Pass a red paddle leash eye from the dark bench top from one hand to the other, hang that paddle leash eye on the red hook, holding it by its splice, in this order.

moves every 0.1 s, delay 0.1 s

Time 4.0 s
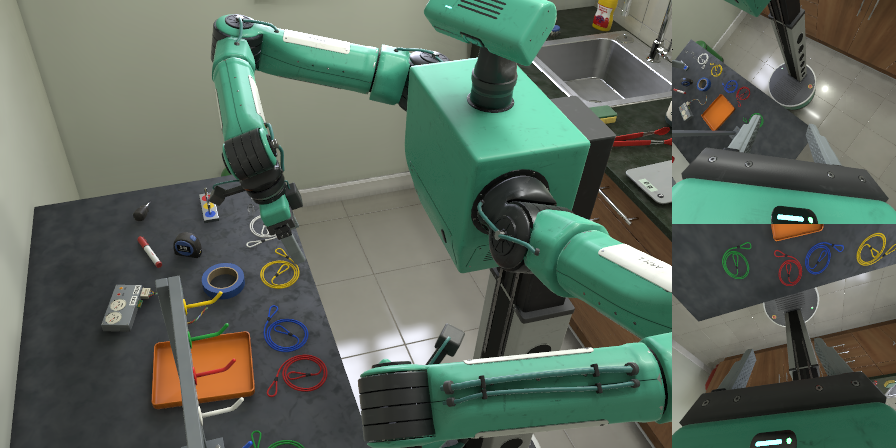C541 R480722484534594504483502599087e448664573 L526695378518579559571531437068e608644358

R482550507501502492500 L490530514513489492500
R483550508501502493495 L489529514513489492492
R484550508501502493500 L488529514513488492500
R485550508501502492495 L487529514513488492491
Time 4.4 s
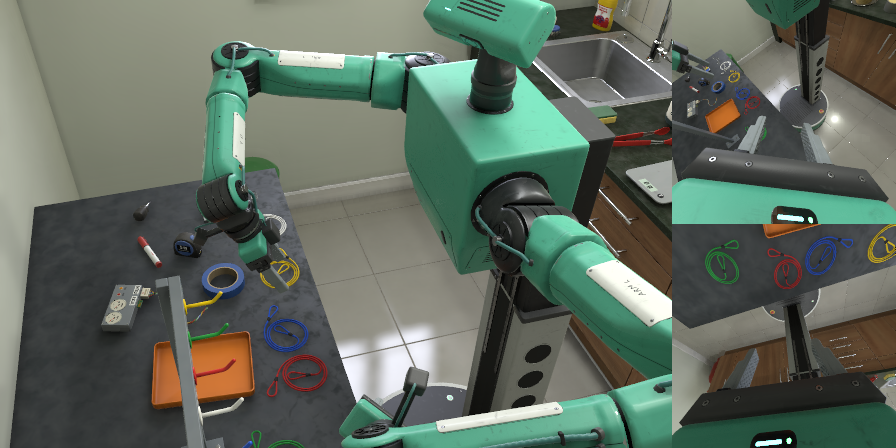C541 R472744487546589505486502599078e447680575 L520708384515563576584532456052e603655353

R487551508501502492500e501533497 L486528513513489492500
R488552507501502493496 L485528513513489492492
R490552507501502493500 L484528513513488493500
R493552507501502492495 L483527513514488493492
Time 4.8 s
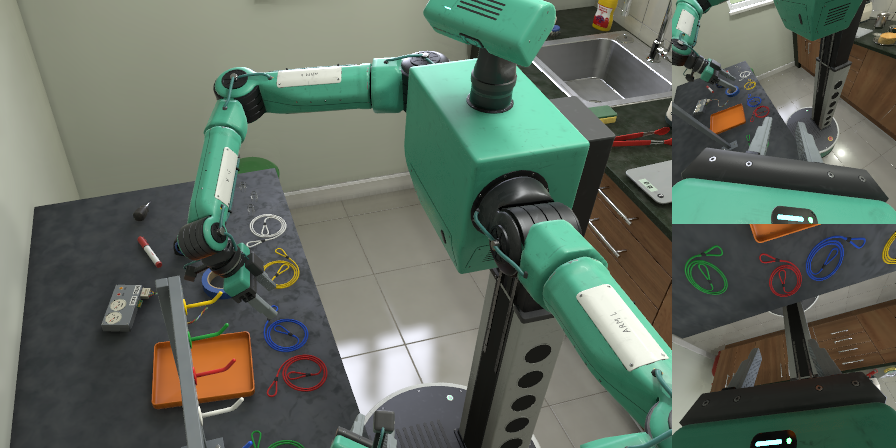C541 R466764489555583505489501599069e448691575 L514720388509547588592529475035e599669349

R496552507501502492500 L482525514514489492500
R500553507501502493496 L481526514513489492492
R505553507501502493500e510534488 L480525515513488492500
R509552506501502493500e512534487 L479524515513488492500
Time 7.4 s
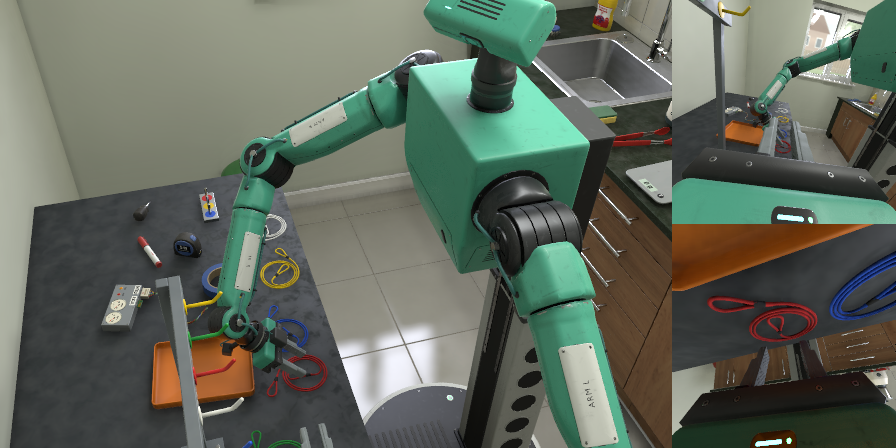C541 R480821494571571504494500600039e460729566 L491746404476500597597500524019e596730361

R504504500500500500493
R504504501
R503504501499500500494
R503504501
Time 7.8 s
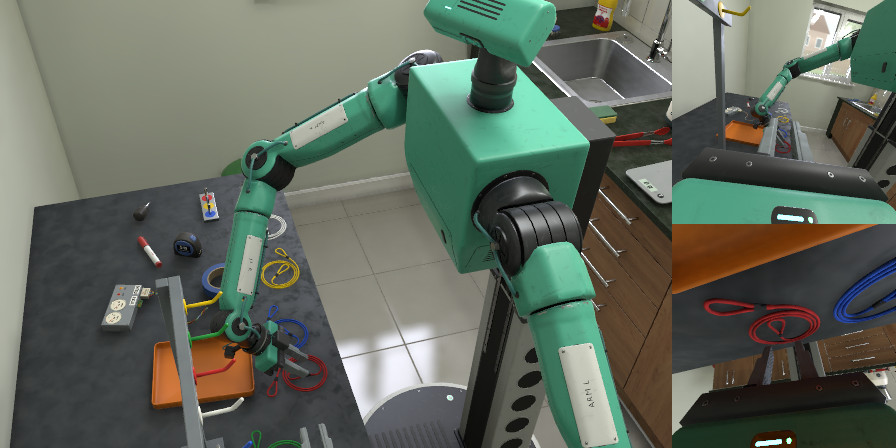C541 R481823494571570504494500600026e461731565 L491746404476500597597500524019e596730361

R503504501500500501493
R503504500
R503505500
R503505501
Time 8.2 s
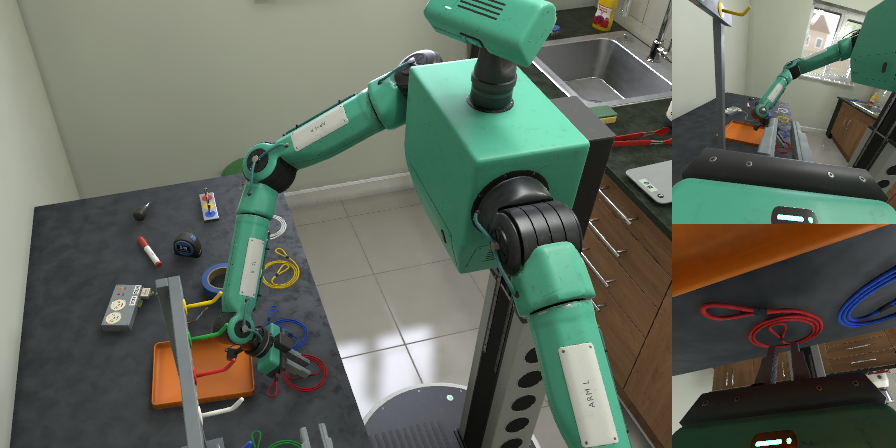C541 R482825493570571505494500600019e462732564 L491746404476500597597500524019e596730362

R502504501
R502504501
R501504501
R501503501
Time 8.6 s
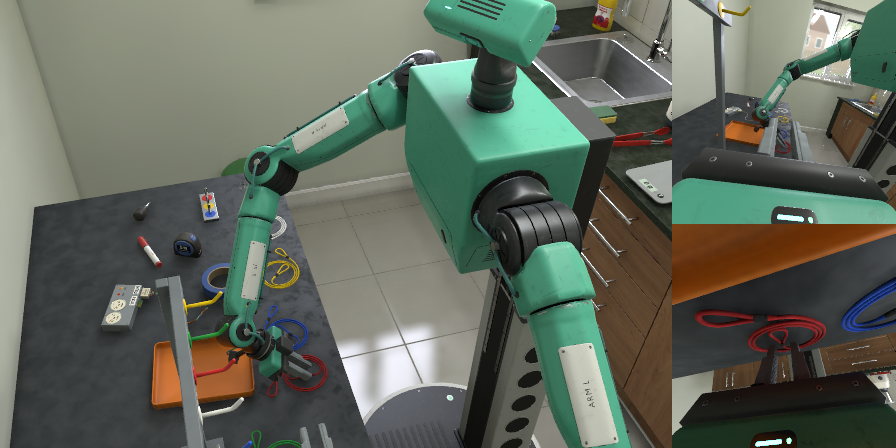C541 R483827493570571504494500600019e462733564 L491746404476500597597500524019e596730362

R501502501
R501502501
R501499501
hold
hold
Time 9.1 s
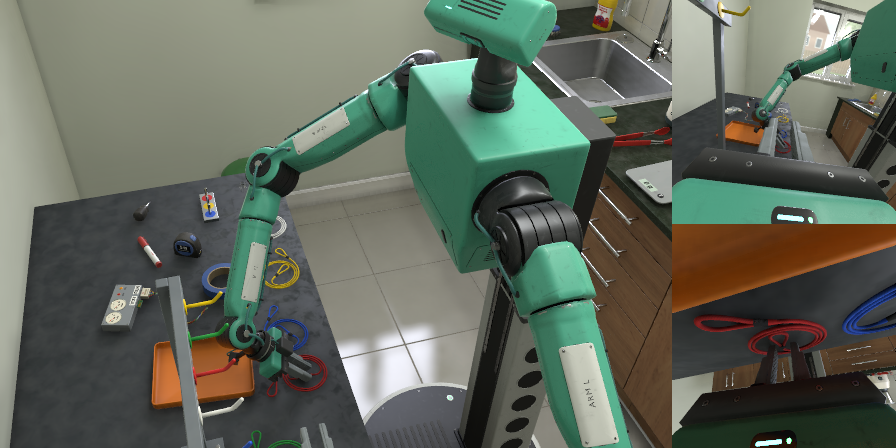C541 R483828493570571504494500600019e463734563 L491746404476500597597500524019e596730362

hold
hold
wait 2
R500499501500500500481
hold
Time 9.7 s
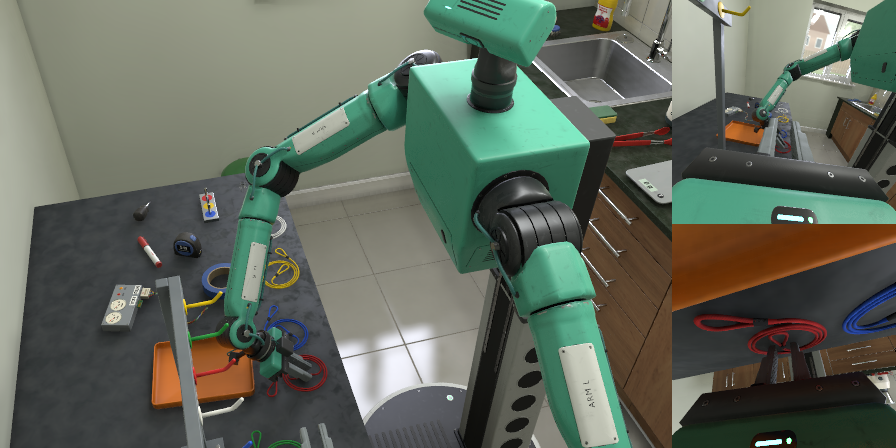C541 R483828493570571505494500600017e463734563 L491746404476500597597500524019e596730362

hold
hold
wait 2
R501494501
R501488500
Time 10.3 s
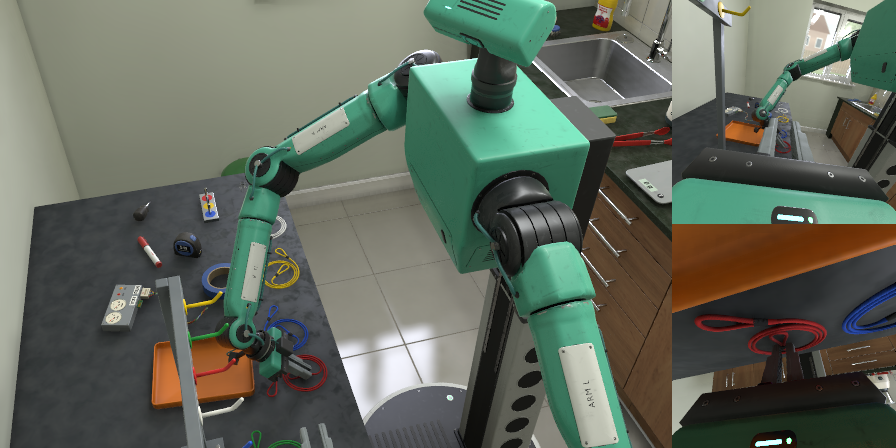C541 R483828493570571505494500600008e462733564 L491746404476500597597500524019e596730362

R501481499
R500476497499499500500
R499474494493497505500
R499474491486495510500
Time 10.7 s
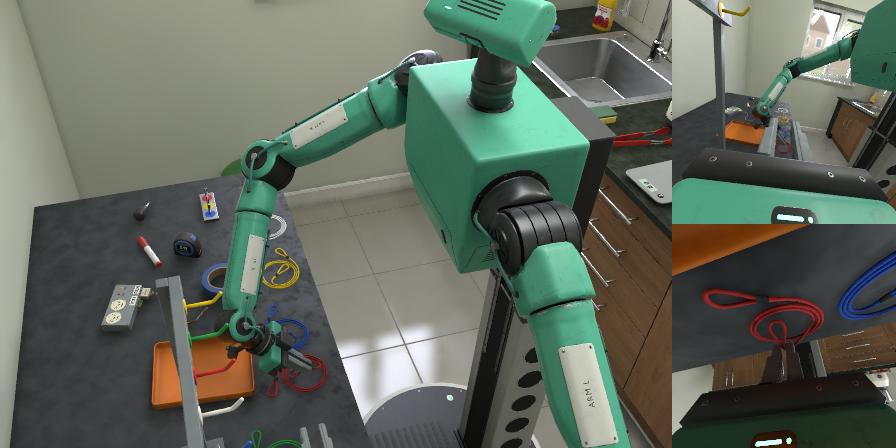C541 R483819492569572504492502600008e459728567 L491746404476500597597500524019e596730362

R498474488481493513500
R498474485479492515500
R499474482479491516500
R498474480478491516500
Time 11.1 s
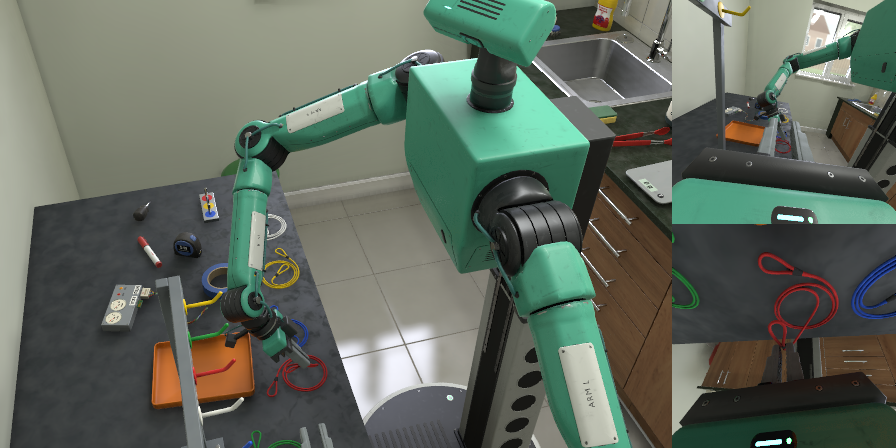C541 R482808486553584488479527594008e455720576 L491745404476500597597500524019e596730362

R498475479478492516500
R498476479478492516500
R499476478479491516500e498491509
R499476477479491516500e498493506
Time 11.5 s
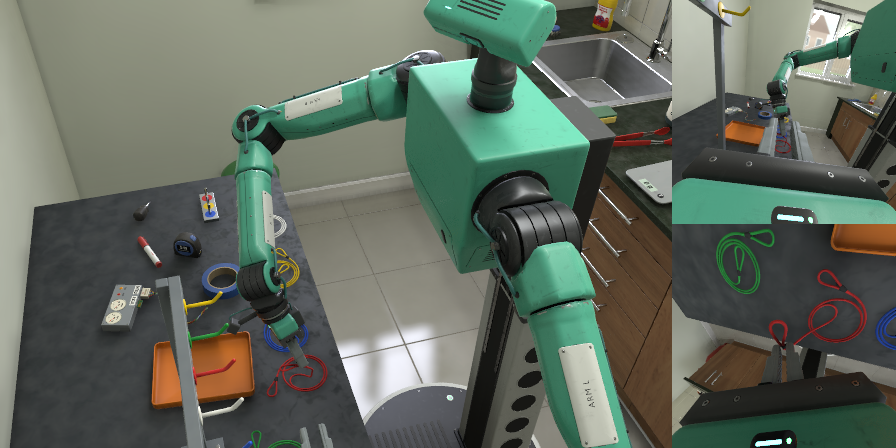C541 R481798476536587466458548577008e454716581 L491746404476500597597500524019e596730362

R499476476478492516500
R500476475478492515500
R500475475478491516500
R500476475478492516500
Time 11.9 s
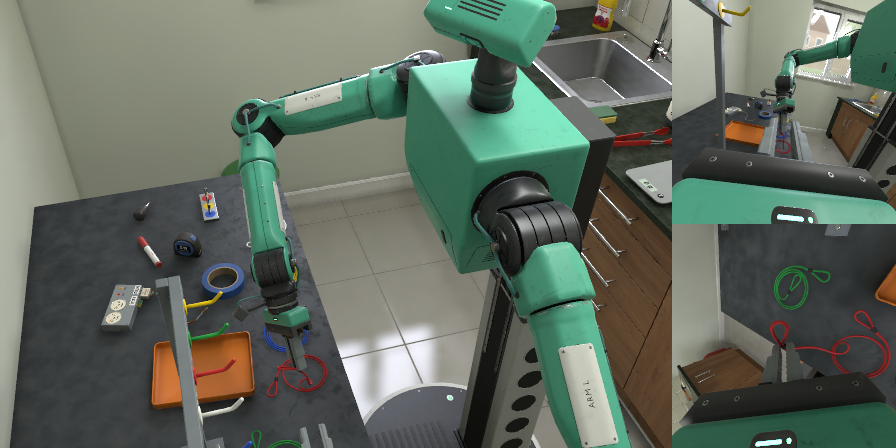C541 R481787465522579442437556553008e455716584 L491745404476500597597500524019e596730361

R501476476478492516500
R501475476478492516500 L501499502
R501475475478491516500 L500499506
R501475475478491516500 L498499512e497511507
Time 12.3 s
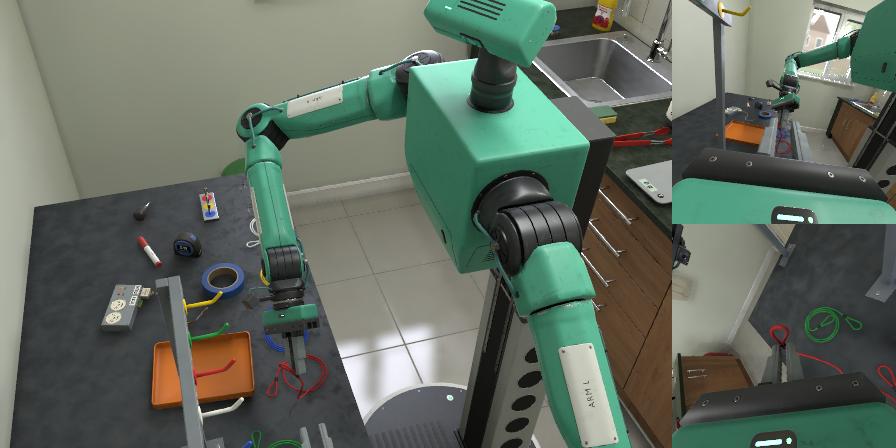C541 R481776454514560421418552525008e457721585 L491745404476500597597500524019e596730362

R502474476478492516500 L496499517e497518511
R503474477478492516500 L496498521e496517510
R503473478478492516500 L495498525e495512507
R502471479478492516500 L494499527
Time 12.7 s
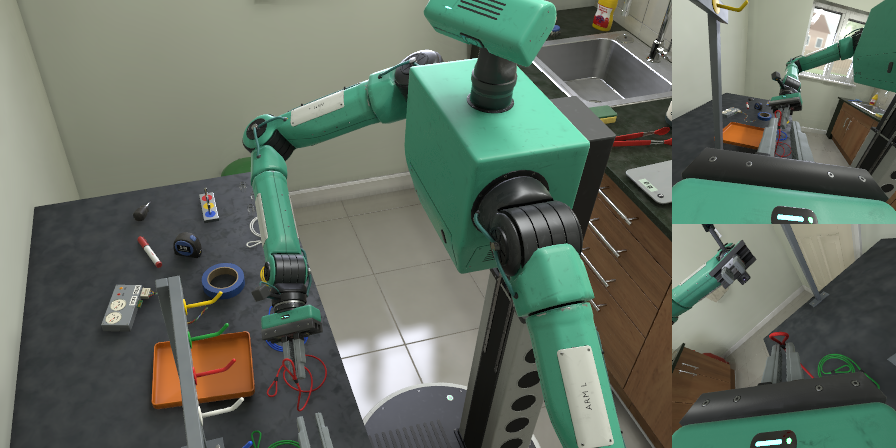C541 R482765443514535407406534499008e460728583 L489745412476500597597500524019e595736365

R503471481478492515500 L494499527
R503471483479492515500 L494499527
R504474487482493513500 L495499524
R503478492486494510500 L496499520
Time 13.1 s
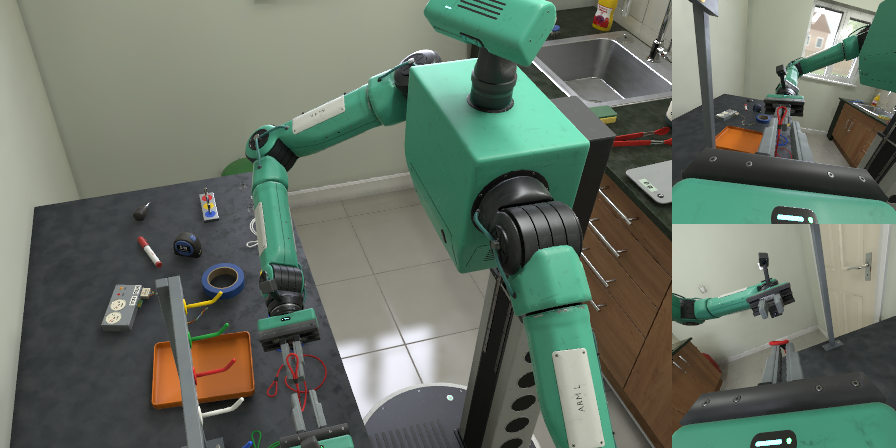C541 R483753434521508403402509480008e461731578 L485746423476500597597500524019e592740368

R502482496492497506500 L498498516
R501486499 L499498511
R501492501 L500499506
hold
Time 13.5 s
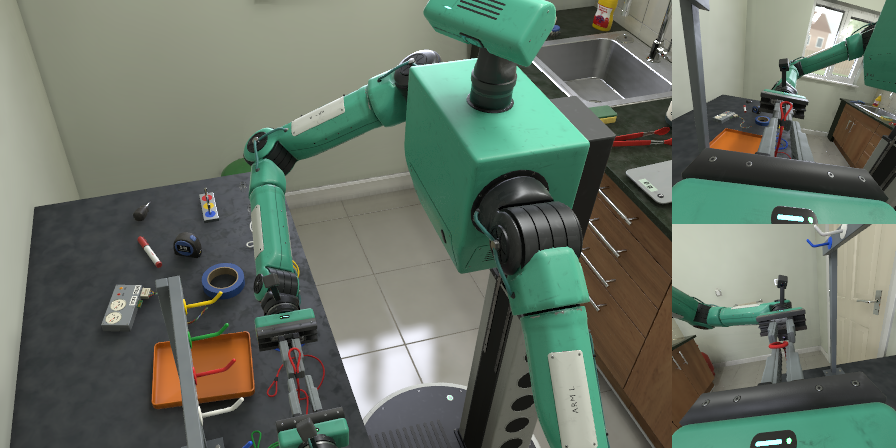C541 R483747432524500403403499476008e460730576 L484745428476500597597500524019e591742369

hold
L501499501
hold
hold
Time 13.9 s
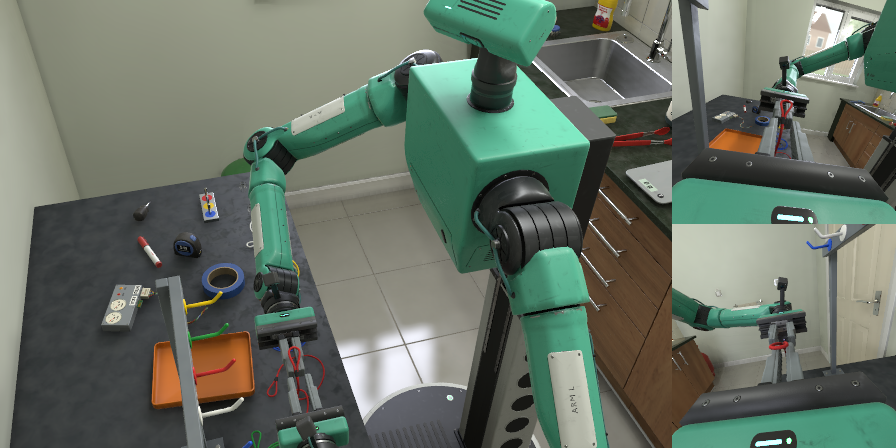C541 R483747432524500403403500476008e460730576 L484745428476500597597500524019e591742369

hold
hold
hold
hold
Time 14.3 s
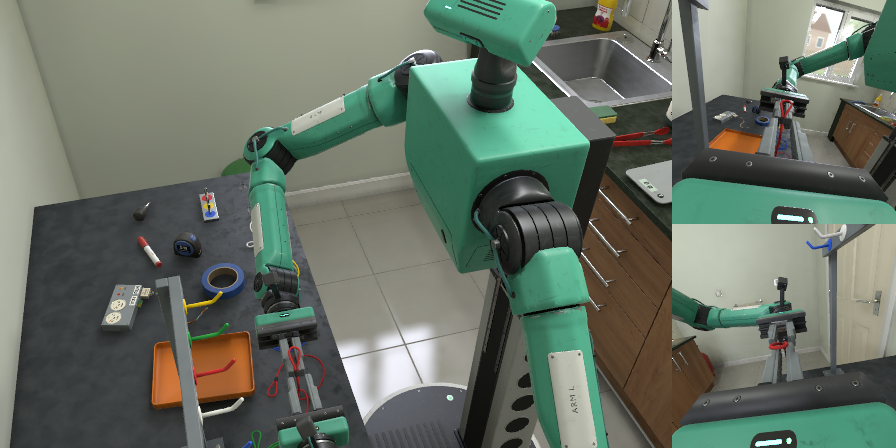C541 R483746432524500403403500476008e460730576 L484745428476500597597500524019e591742369

hold
hold
L501499502
L500498504
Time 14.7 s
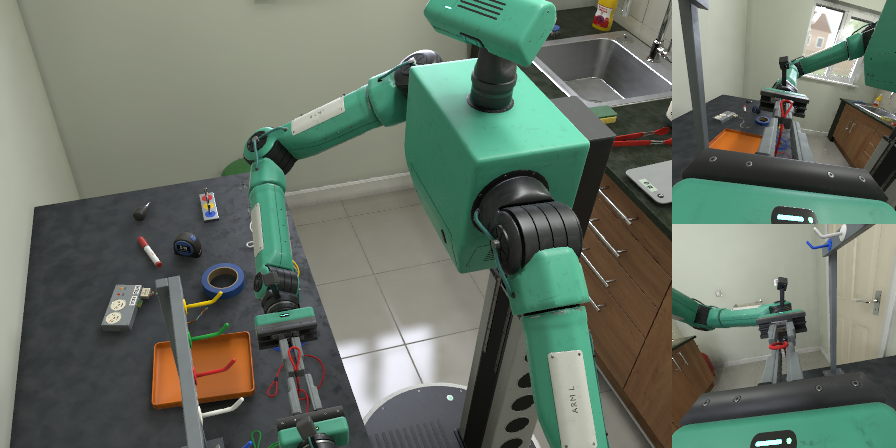C541 R483747432524500403403500476008e460730576 L484745428476500597597500524019e591742369

L499498505
L499498506
L499498506
L499498506
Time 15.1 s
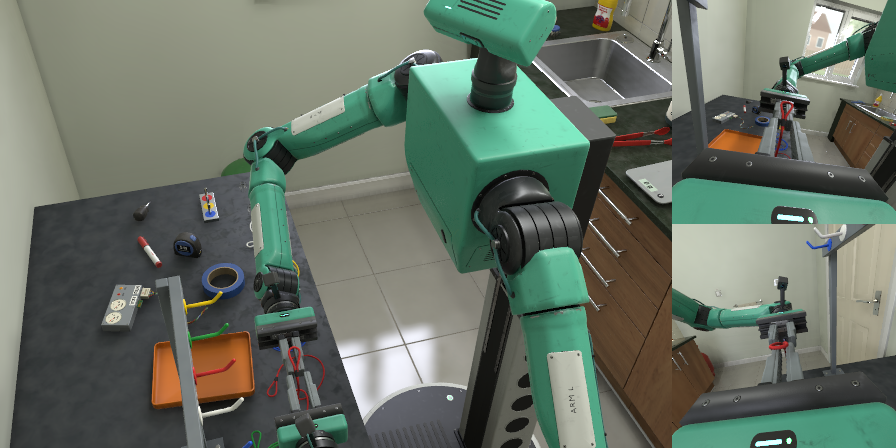C541 R483747432524500403403500476008e460730576 L483745430476500597597500524019e590742369

L500499505
L500499504
L500499504
L500499504
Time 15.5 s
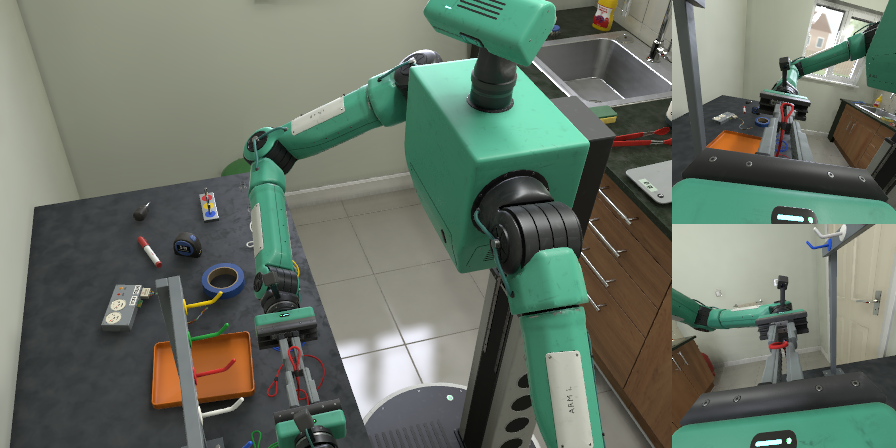C541 R483747432524500403403500476008e460730576 L483745432476500597597500524019e589743369

L501499501
hold
hold
hold
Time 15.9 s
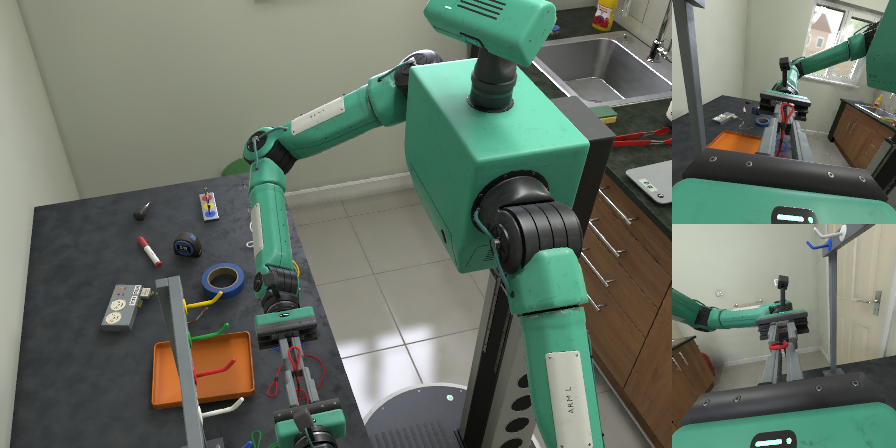C541 R483747432524500403403500476008e460730576 L483745432476500597597500524019e589743369

hold
hold
hold
L501499501500500500481
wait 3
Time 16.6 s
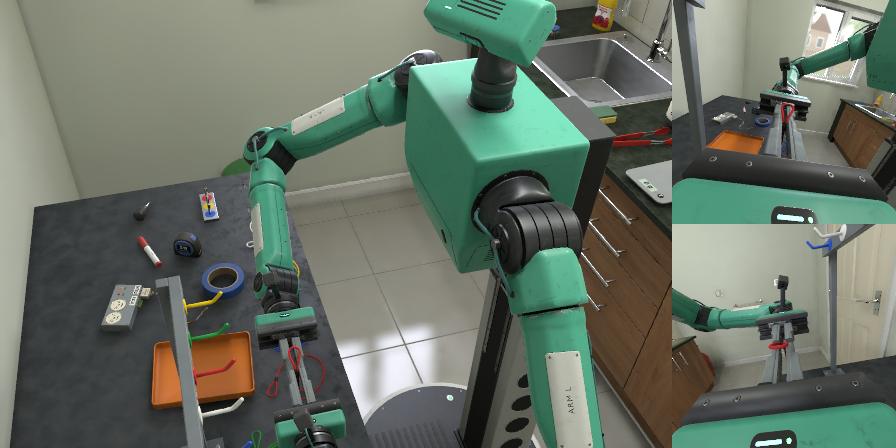C541 R483747432524500403403500476008e460730576 L483745431476500597597500524007e589743369

hold
hold
R501499502500500500527
hold
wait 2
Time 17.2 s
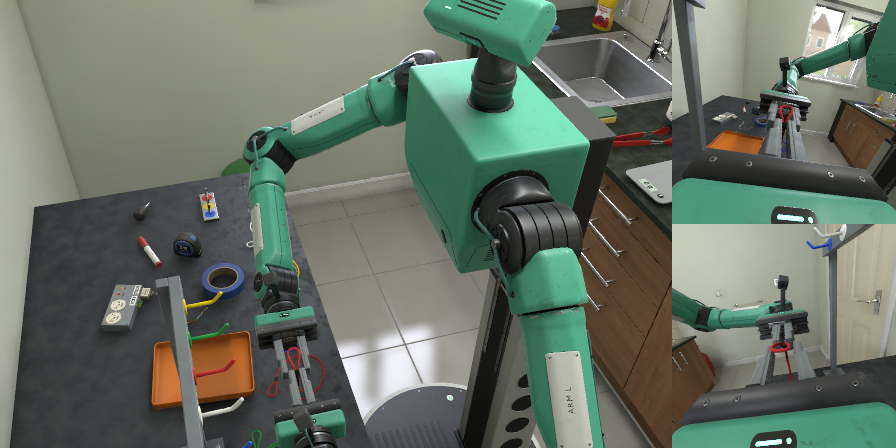C541 R483747432524501403403500476035e460730576 L483745431476500597597500524007e589743369

R500499503500500500506
R499499507
R498499514 L502498500500499500500
R496500522 L502497496500497501500
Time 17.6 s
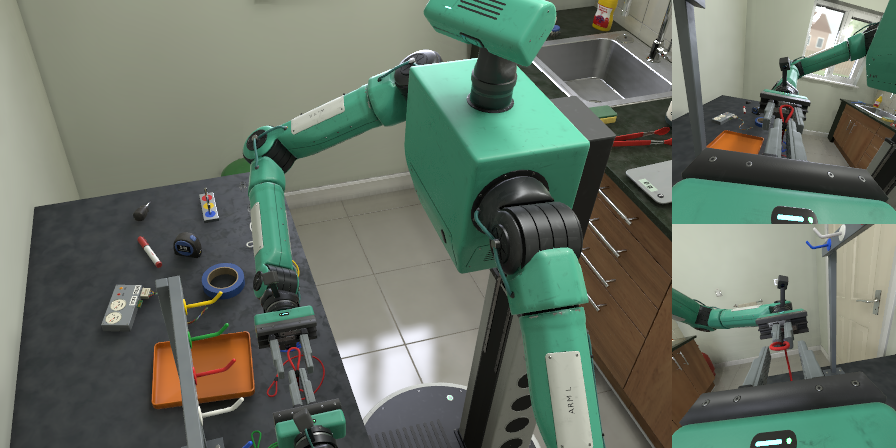C541 R483747434524501403403500476041e460729579 L483745431476500597597500524007e590742369

R495501529 L501495494501494502500
R494502534 L500494493502489503500
R492504537 L499493492503483504500
R492505538 L499493489503478506500
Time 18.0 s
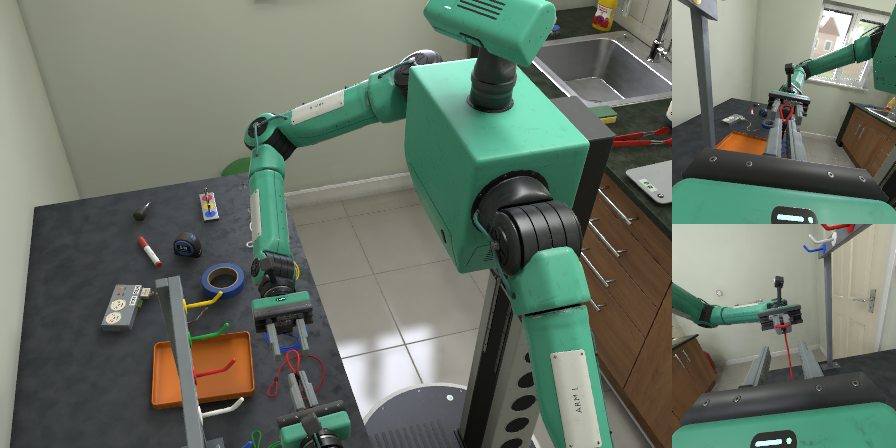C541 R480747445524501403403500476041e460726588 L483743429467498594594502533007e595742370

R493505535 L499492488503477506500
R494505530 L499491487504476506500
R495506523 L498490487504476507500
R497505517 L498490486504476507500
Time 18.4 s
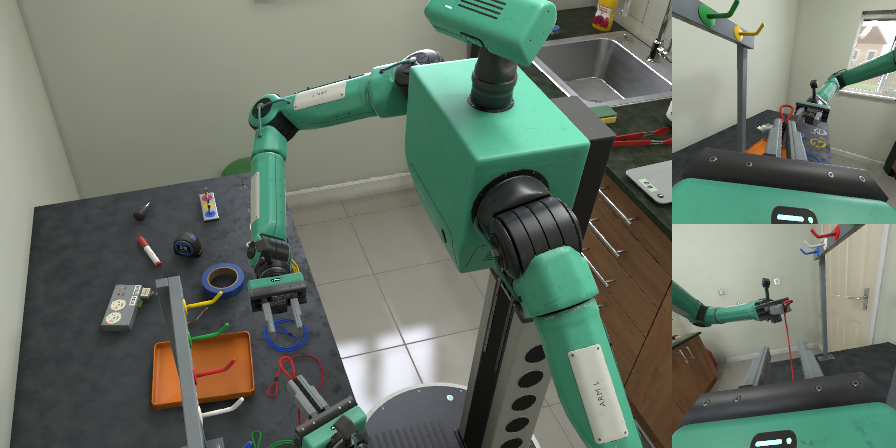C541 R476750460524501403403500476041e462720602 L482740422435488575574508566007e613748381

R498502510 L498490486504476506500
L497490487504476506500
L497489487504476506500
L497488488504476506500
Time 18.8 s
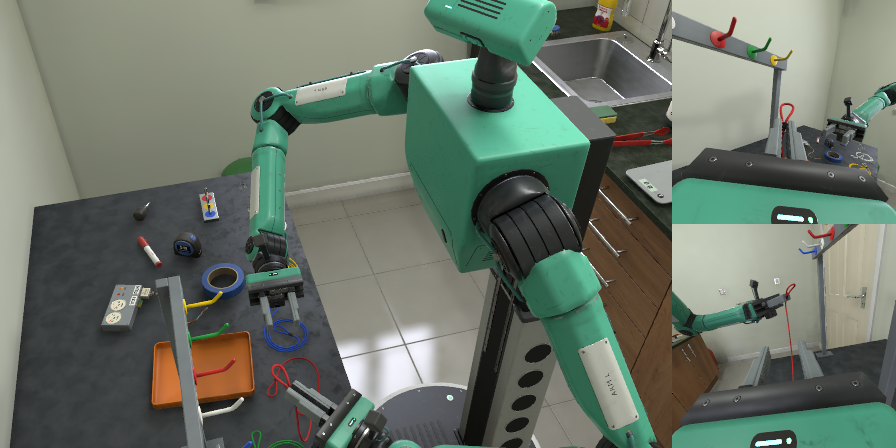C541 R475751464524501403403500476041e463719604 L481736417416478550549509586007e620754394

L496487489503476506500
L496487490503477506500
L496488490504477507500
L496488491504476507500
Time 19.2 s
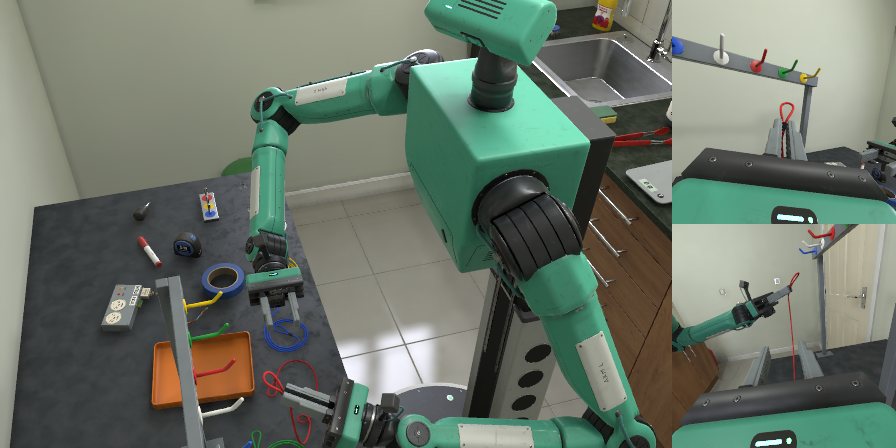C541 R475751464524500403403500476041e463719604 L478730411406467512511507599007e620768424

L496488492503478506500
L496490494503481505500
L497492495502486503500
L497492497501492502500
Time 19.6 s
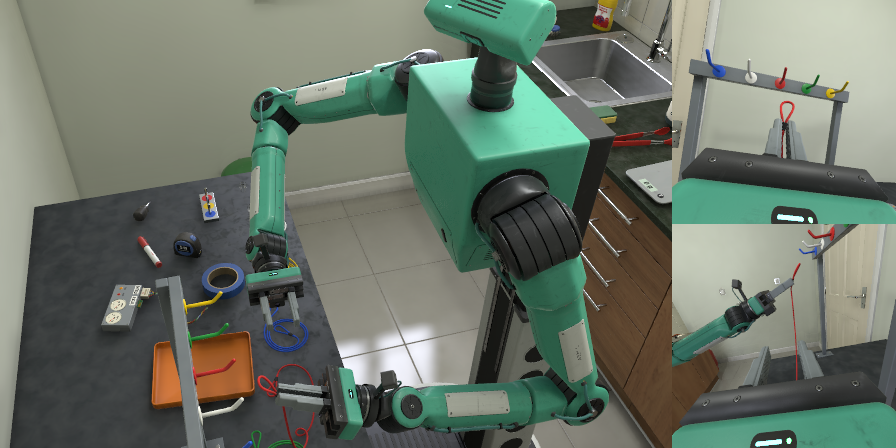C541 R475751464524500403403500476041e463719604 L476726407411459481479501598007e609775450

R502499500 L498493498501496501500
L500496498
hold
hold
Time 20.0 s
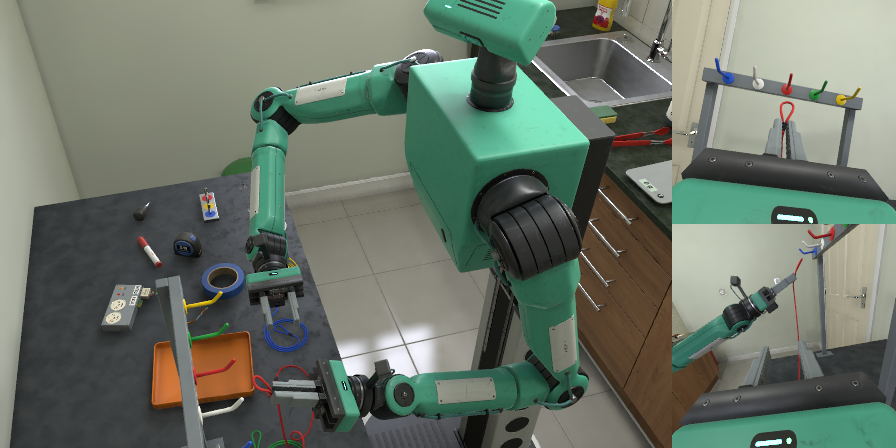C541 R475751464524500403403500476041e463719604 L475724407412458476474500597007e607776452

hold
hold
R501500500
R502500499 L501500499
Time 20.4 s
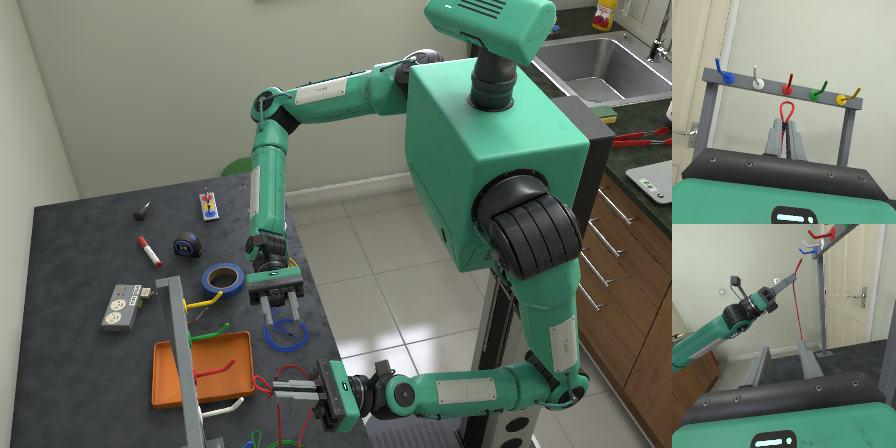C541 R475751464524500403403500476041e463720604 L475724407412458476474500597007e607776451

hold
hold
hold
hold
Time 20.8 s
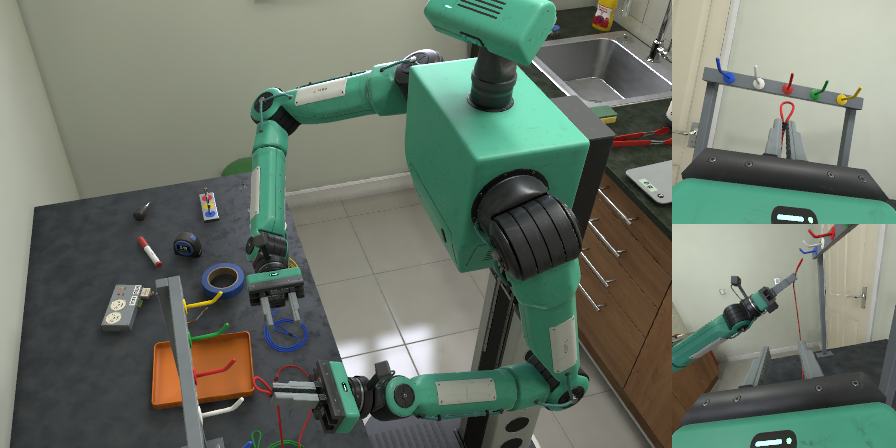C541 R475751464524500403403500476041e463720604 L475724406412458476474500597007e607776451

hold
hold
hold
hold
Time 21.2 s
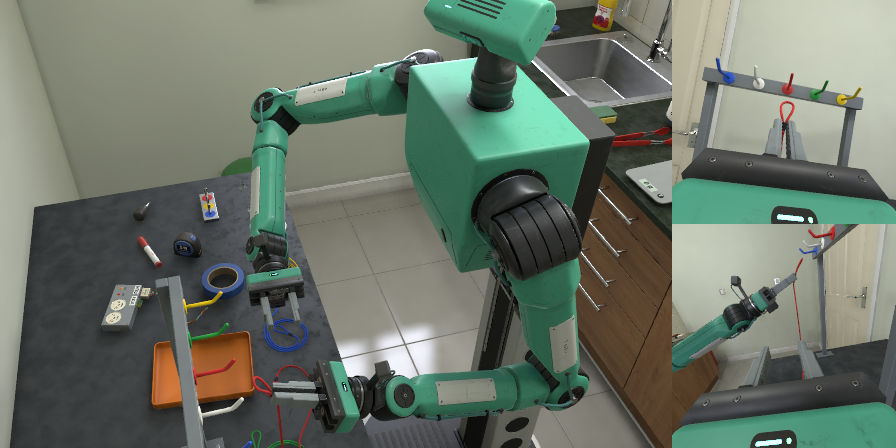C541 R475751464524500403403500476041e463720604 L475724406412458476474500597007e607776451

hold
hold
hold
hold
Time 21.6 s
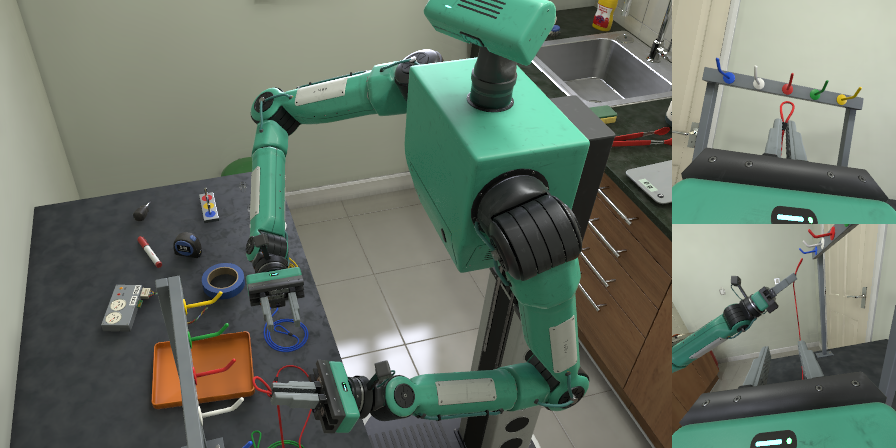C541 R475751464524500403403500476041e463720604 L475724406412458476474500597007e607776451

hold
hold
hold
hold
